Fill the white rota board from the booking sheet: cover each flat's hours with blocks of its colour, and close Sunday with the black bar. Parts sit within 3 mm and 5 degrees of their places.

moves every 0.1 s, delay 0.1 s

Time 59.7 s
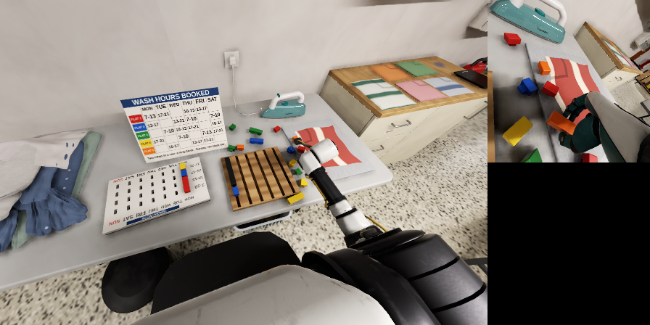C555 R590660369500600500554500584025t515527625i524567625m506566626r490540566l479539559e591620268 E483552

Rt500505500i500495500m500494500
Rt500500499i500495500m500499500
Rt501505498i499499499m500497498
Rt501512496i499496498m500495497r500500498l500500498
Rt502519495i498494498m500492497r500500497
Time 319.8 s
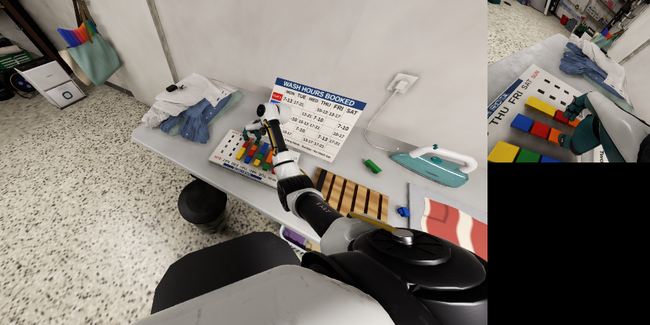C555 R519649390499600495417502556030t515524625i523568625m506569625r490541560l478540554e547613303 E483552

R536498482491520497500r500500502l500500502
R538500482492520497500r500500502l501499502
R539499482492519497500l501499503
R539499482493519497500
R540499482493520497500
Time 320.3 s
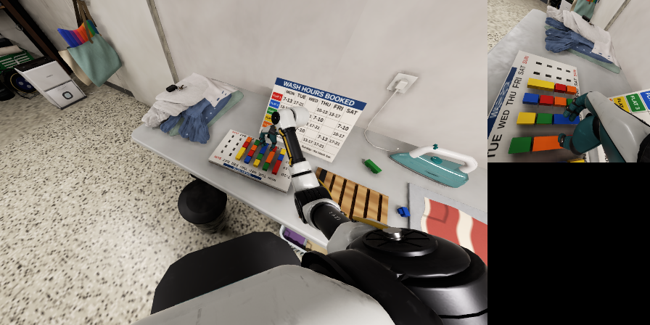C555 R538649381500598480440516578031t515524625i524569625m506569625r490540566l479539558e561618296 E483552

R541500481494520497500
R542500482494520497500
R543500483495520496500
R543499484496520496500
R545499484496520496500
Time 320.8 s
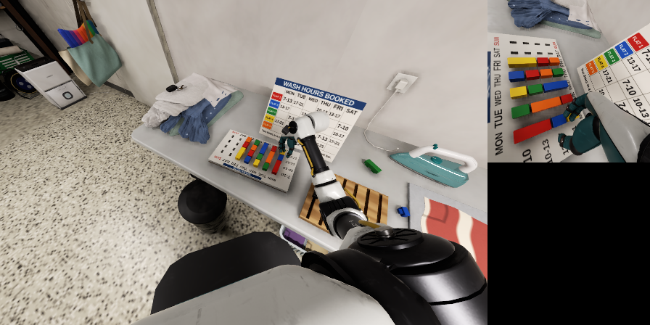C555 R556650373497596472468526591031t515524625i524569625m506569625r490540566l479539559e579617288 E483552

R546499485497520496500
R547499486497520496500
R548499487498521496500
R550499488499521496500
R550499489500521496500
